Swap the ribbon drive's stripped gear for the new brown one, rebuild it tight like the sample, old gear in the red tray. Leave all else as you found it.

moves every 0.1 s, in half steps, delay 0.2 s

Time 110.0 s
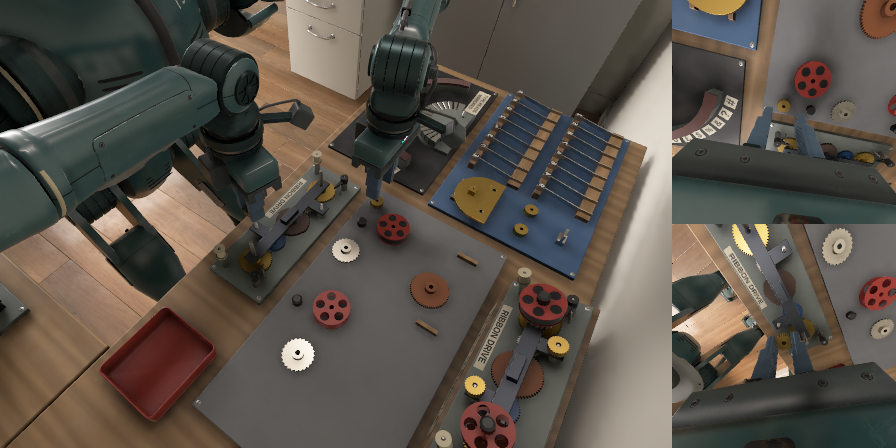C554 R476619343500600501559501420020e433553281 L523627361500600500443500418032e539577434

R507510461500536500500e478504487
R507512461500536500500
R507510461500536500500 L498498500
R507510463500534500500 L491482496
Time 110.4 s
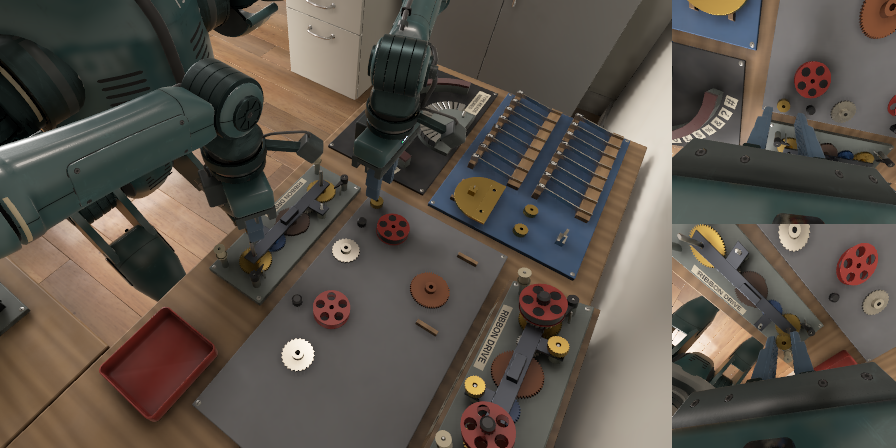C554 R478621334500600501535501406020e428554278 L523627361500600500443500418032e539577434

R507510463500536500500 L477468491500500500512
R507510461498536500500 L451476483
R507510461498536500500 L426494477
R507510463500534500500e484502494 L413504474
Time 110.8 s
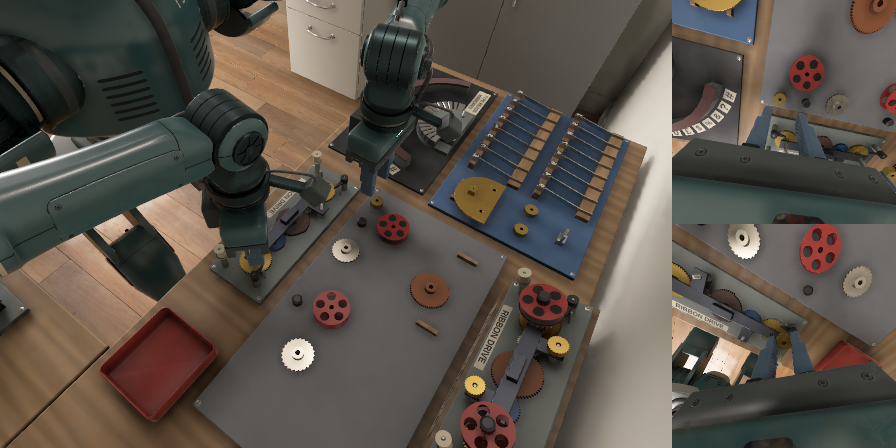C554 R480624326500600501509501400020e424556276 L517623360500600500443500418043e539575431

R507510463500536500500e484502494 L409506473
R507510461500536500500e484504494 L411504472
R507510461500536500500e486506493 L417504473
R507510463500536498500e486506493 L431504480
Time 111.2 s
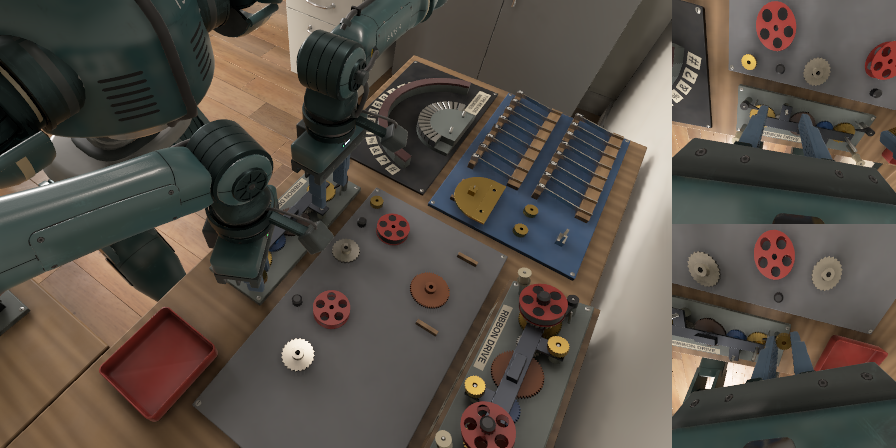C554 R481626318500600501482501402020e421557274 L498623354500600501443501418044e536574418

R507512463500534500500e488504495 L452504487
R509516463500534500500 L475502492
R507522463498534500500
R505536472498526500500 L500500500
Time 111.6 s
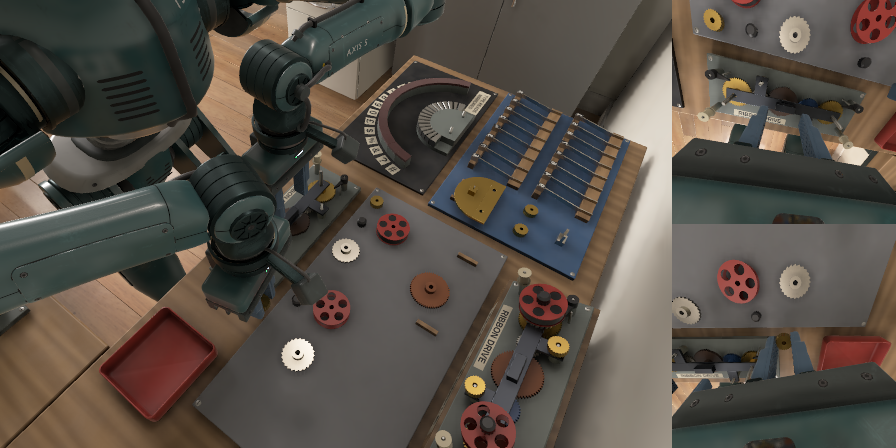C554 R483628311500600502460501408020e419558273 L488624351500600501443501418044e534574410

R504546483500518500500
R502540491
R499524496
R500512500
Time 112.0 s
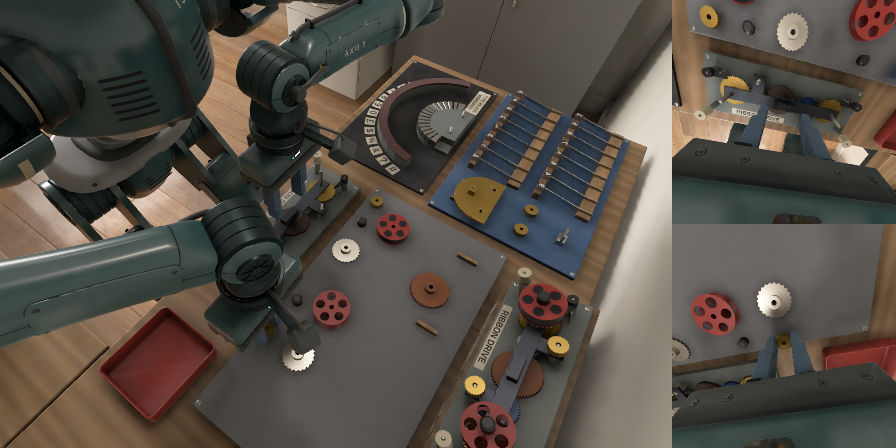C554 R484636305500600501444501417020e419561272 L487624351500600501443500418044e534574409

hold
hold
R500506500500500500500
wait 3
R500500500
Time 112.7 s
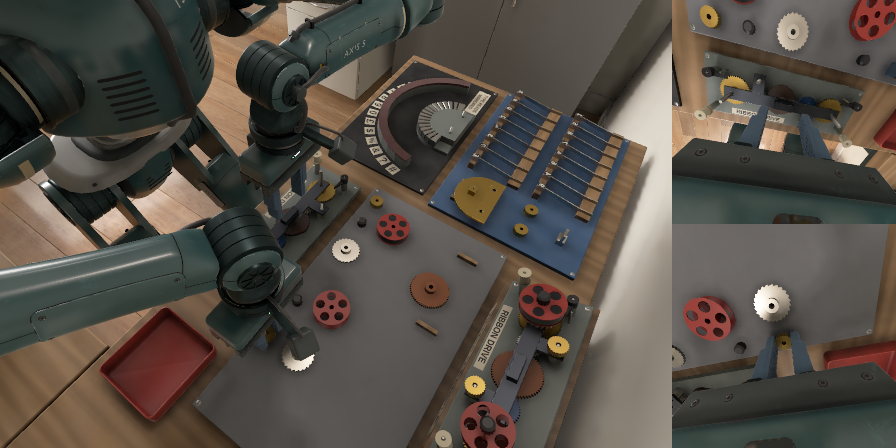C554 R484638305500600501444501417020e419563272 L487624351500600501443500418044e534574410

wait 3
R500500500500500500512 L500520500
L500540502
L500542502
R500498500 L500532500500500500460
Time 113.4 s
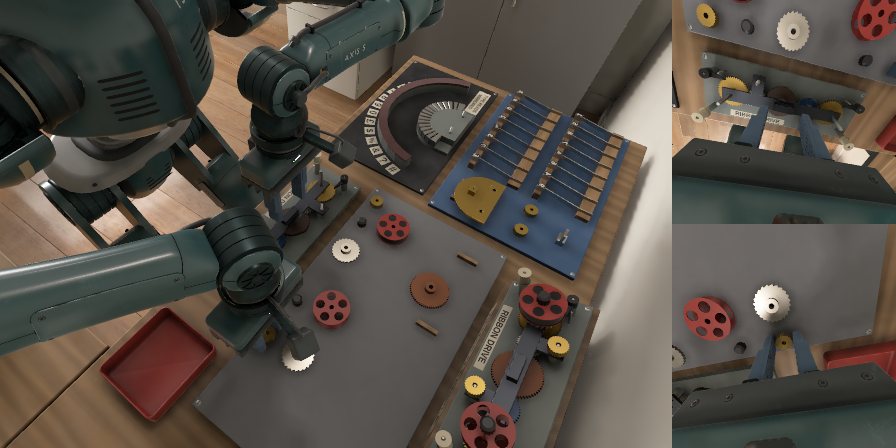C554 R484638305500600501444501417032e419563272 L487628351500600501443501418044e534576410

R500480500 L500518500500500500460
R500462500 L500506500500500500460
R500454502 L500500500500500500467
R500460500
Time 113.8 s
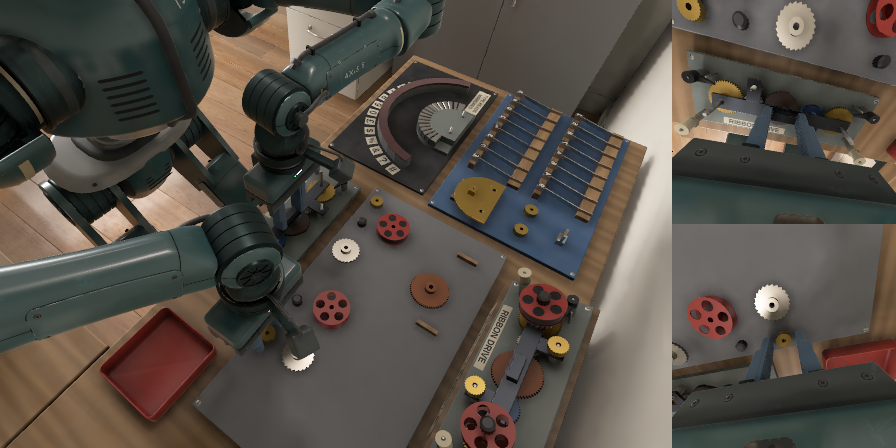C554 R484635305500600501444501417032e418562272 L488633351500600501443500418032e534579410

R500476500
R500490500
hold
hold
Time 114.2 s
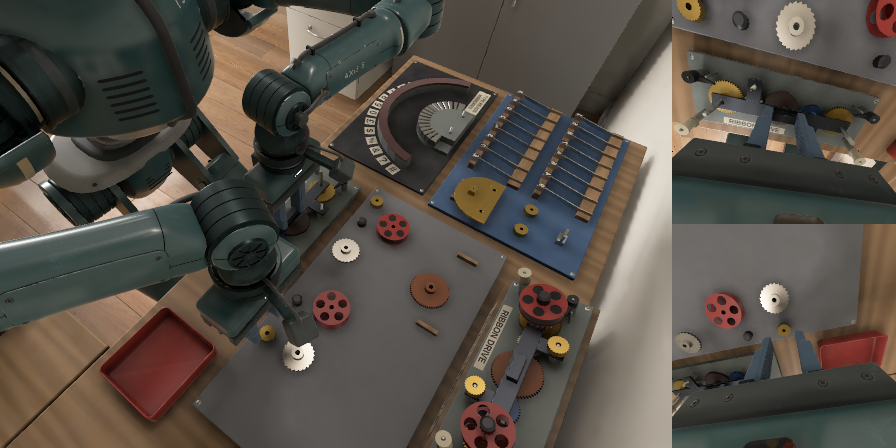C554 R484628305500600501444501417032e417559272 L488633351500600501443501418031e534579410

L500486500
L500470500
L500460500
R500498502 L500458500
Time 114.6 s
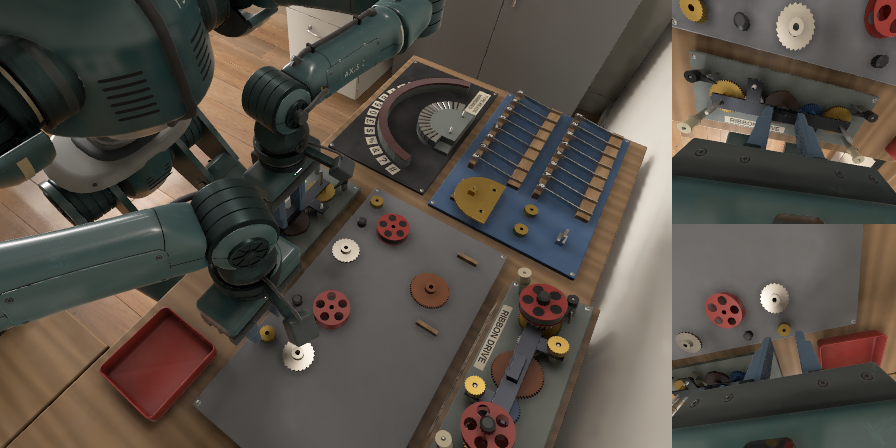C554 R484628305500600501444501417032e417559272 L488631351500600501443501418031e534578410

R500484510 L500458498
R502470524500500500495 L502460501
R505480552 L515464521
R509498578e547480523 L531470542
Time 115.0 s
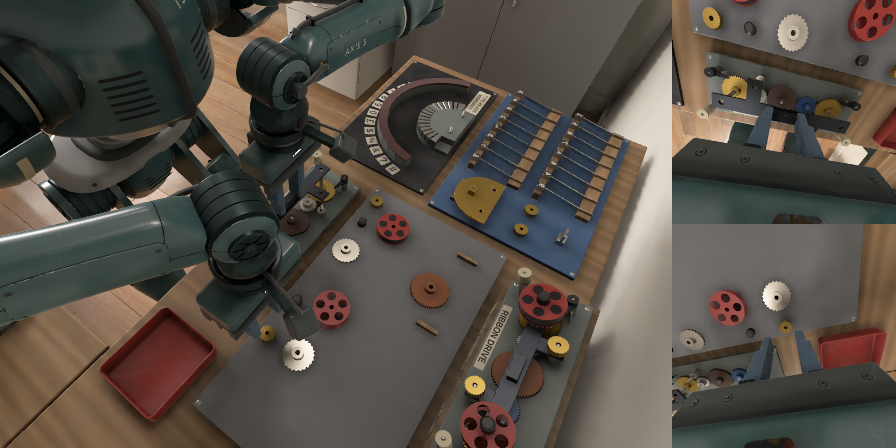C554 R484625308500600501444501417028e418558273 L488621351500600501443501418031e534573410

R510508592e557480529 L544484561
R511510594e561484532 L552498576
R508510593 L553506582500500500500
R510510590 L554506579
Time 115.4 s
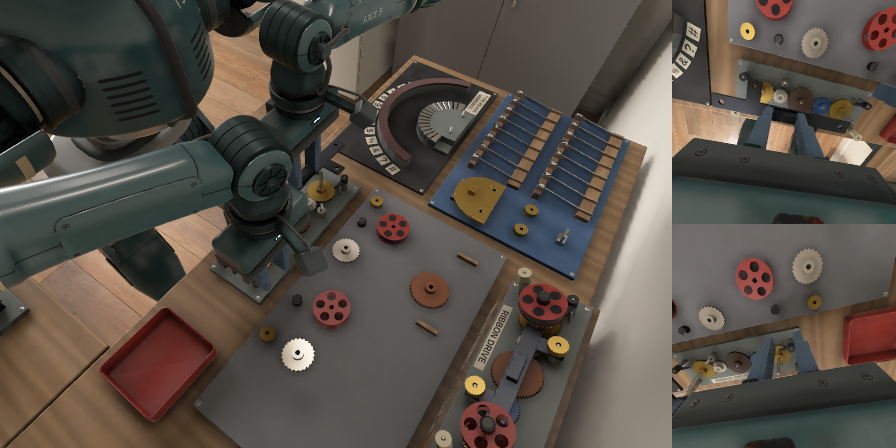C554 R486625323500600501444501417027e425554277 L495617361500600501443500418031e536572419

R510510590 L554506579
R509510586 L552506576
R507508570e548492544 L542504562
R506506550 L529502544
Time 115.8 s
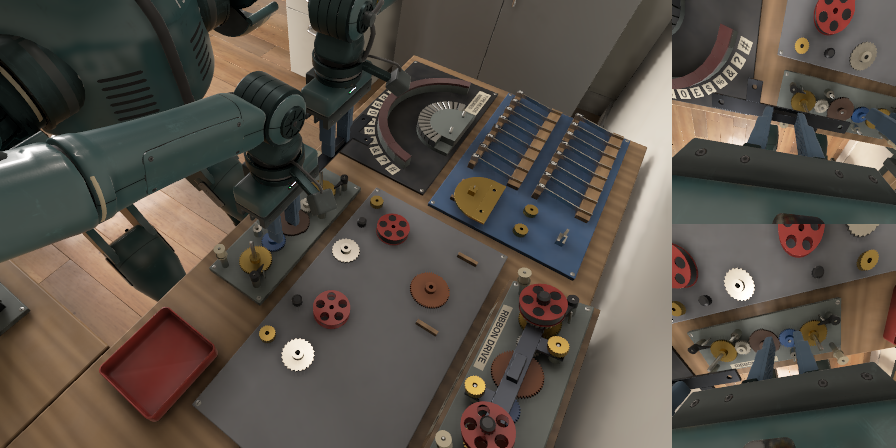C554 R488628346500600501444501417027e443553288 L508619380500600500443500418031e539576448

R502502526 L516502523
hold
hold
hold
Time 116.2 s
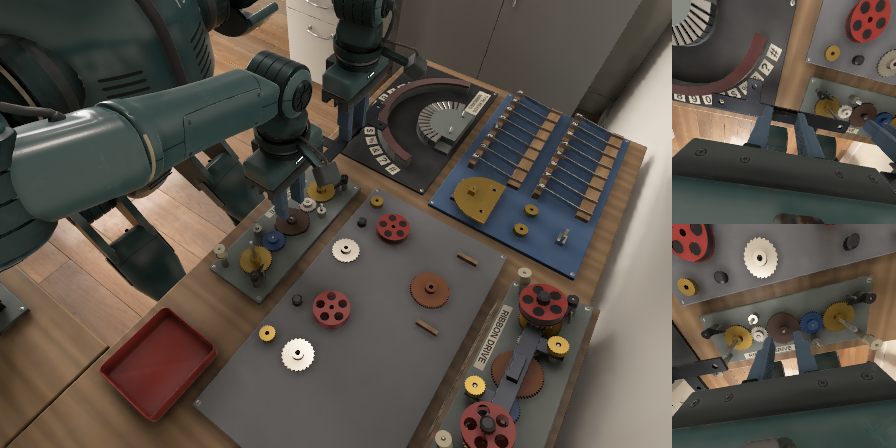C554 R489628353500600501444501417027e447552292 L512620386500600500443500418031e538577456

hold
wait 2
R500522500
R500542500
R500544500
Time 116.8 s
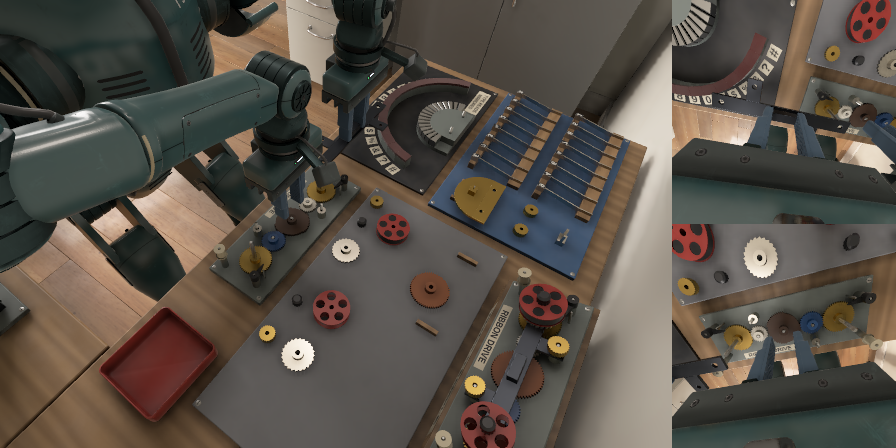C554 R489628353500600502444501417027e448552292 L512620386500600500443500418031e538577456

R500532500
R500516500
hold
hold
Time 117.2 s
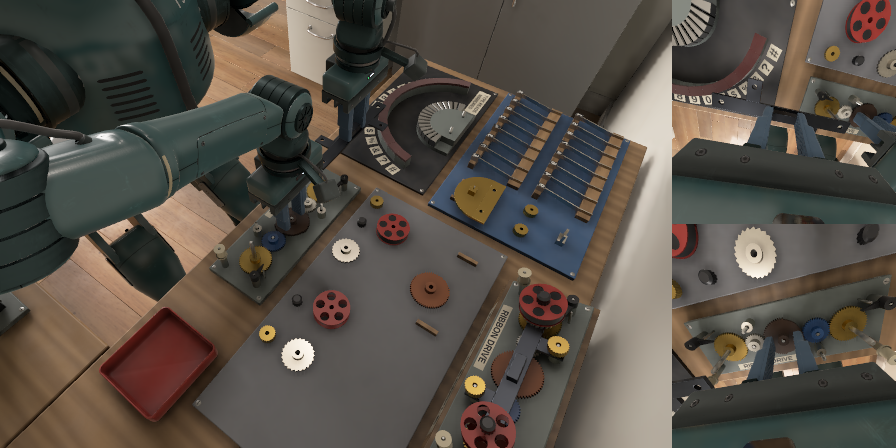C554 R489636353500600501444501417027e449556292 L512620386500600500443500418031e538577456

R500500500500502500473
hold
hold
hold
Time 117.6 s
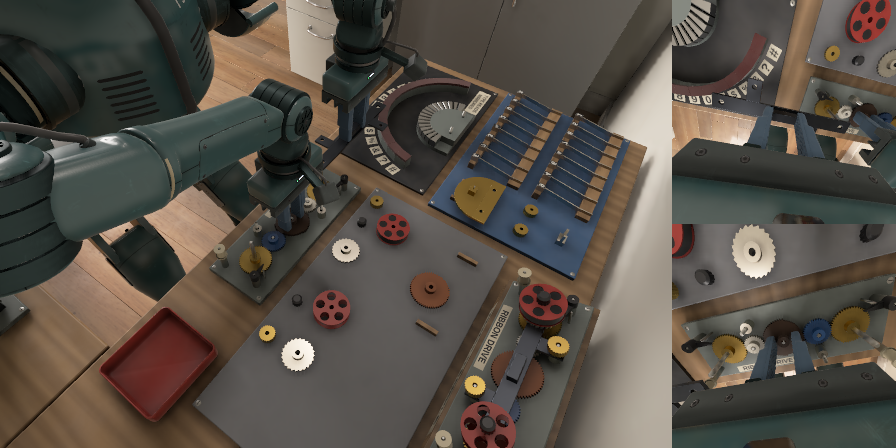C554 R489637353500600502444501417016e450556292 L512620386500600500443500418031e538577456

hold
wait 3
R500482500
R500464500
R500454500
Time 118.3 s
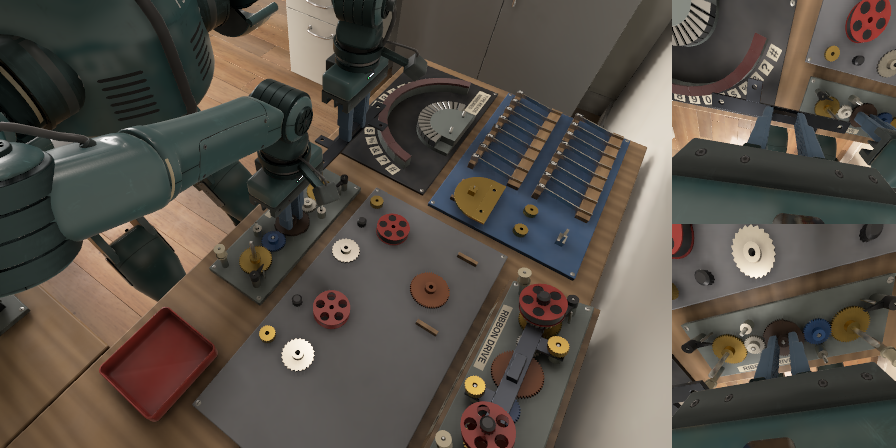C554 R488637353500600502444501417015e450556292 L512620386500600500443500418031e538577456

R499450496
R489446482e468470487
R474450463
R456470439
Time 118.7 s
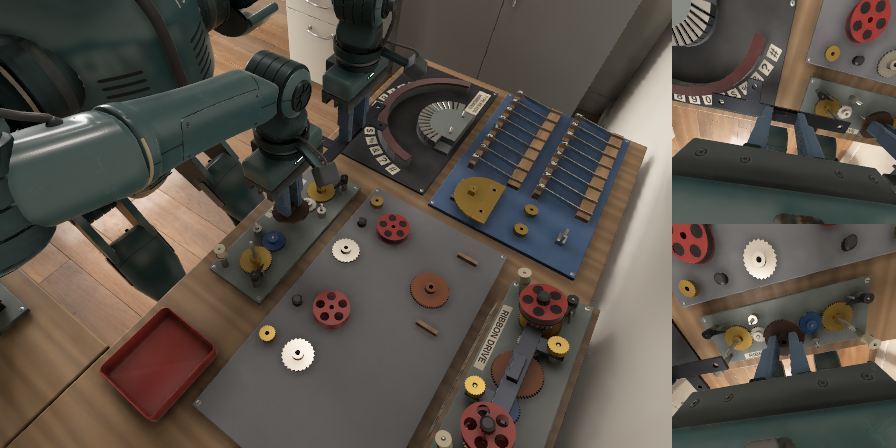C554 R488625351500600501444501417015e445550291 L512620386500600500443500418031e538577456

R444492423
R440504414
R440504414e401516448
R440504414e396518455 Le500492500
